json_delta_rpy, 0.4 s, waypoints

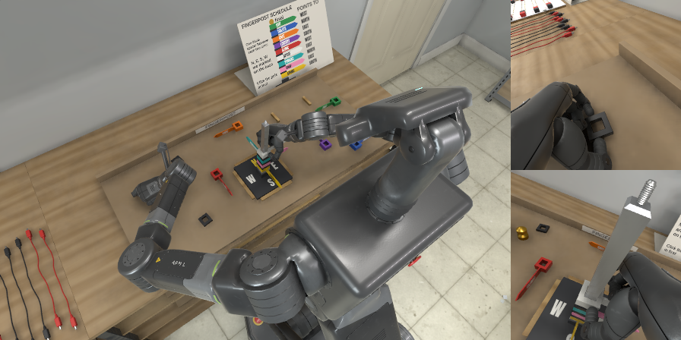R 403 -54 141, 0 36 -93, 100 0 0, 18, tips 17 23 107, 17 67 109, 6 45 63, -10 43 56, -22 42 51. L 571 305 12, 44 -5 -90, -13 -99 0, 22, tips 17 -21 106, 17 -72 108, 6 -43 74, -10 -40 66, -22 -39 59. Base. Camera -76 328 1004, 43 -31 -85, -57 -82 1

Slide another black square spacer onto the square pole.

{"right": {"position": {"x": -1.1, "y": -42.0, "z": 19.7}, "rotation": {"roll": 0.1, "pitch": 0.0, "yaw": -3.0}, "grip": 0.27, "thumb": {"thumb_x": -1.0, "thumb_y": -7.1, "thumb_z": 0.1}, "index": {"index_x": -0.9, "index_y": 8.1, "index_z": -0.7}, "middle": {"middle_x": 0.0, "middle_y": 0.0, "middle_z": 2.0}, "ring": {"ring_x": 0.0, "ring_y": -1.0, "ring_z": 1.0}, "little": {"little_x": 0.4, "little_y": -0.2, "little_z": 0.2}}, "left": {"position": {"x": 0.1, "y": -0.6, "z": -1.2}, "rotation": {"roll": -0.1, "pitch": 0.1, "yaw": 0.0}, "grip": 0.17, "thumb": {"thumb_x": 0.3, "thumb_y": -3.8, "thumb_z": 0.0}, "index": {"index_x": 0.3, "index_y": 4.4, "index_z": 0.0}, "middle": {"middle_x": 0.0, "middle_y": 0.1, "middle_z": -0.7}, "ring": {"ring_x": 0.0, "ring_y": 0.1, "ring_z": 0.0}, "little": {"little_x": 0.3, "little_y": -0.1, "little_z": -0.4}}, "base": {"forward": 0.0, "left": -0.1, "turn_left": 0.0}}
